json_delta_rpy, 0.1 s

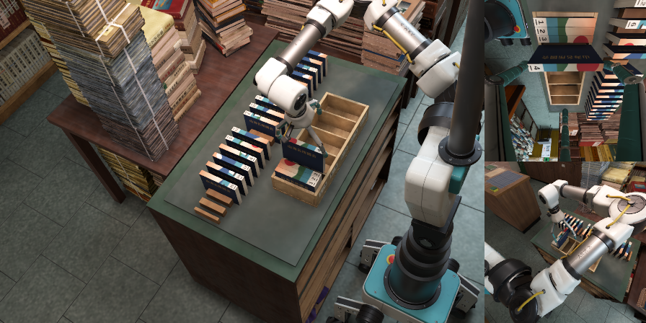R 430 -71 225, 2 -33 -94, 87 -47 18, 154, tips 0 -87 199, 77 45 199, -65 37 203. Base. Camera -18 717 1397, 40 -42 -81, -84 -52 -15

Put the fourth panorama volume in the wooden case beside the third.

{"arm": {"position": {"x": 0.1, "y": 1.3, "z": -6.6}, "rotation": {"roll": 0.9, "pitch": 0.0, "yaw": 0.1}, "grip": 0.79}}
